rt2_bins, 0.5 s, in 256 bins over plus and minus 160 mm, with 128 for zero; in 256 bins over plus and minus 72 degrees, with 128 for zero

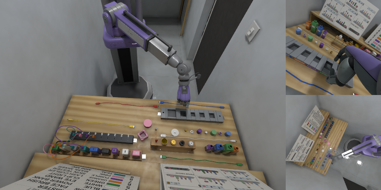R 651 410 107, 4 17 -98, 98 -21 1, 12, tips 17 26 104, 17 70 106, 6 36 87, -9 31 78, -18 32 70. Base. Camera 1076 106 891, -55 3 -83, 9 100 -2

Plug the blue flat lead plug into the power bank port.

0 104 230 127 132 127 129 221 128 128 128 128 128 128 128 128 128 128 128 128 128 128 128 128 128 128
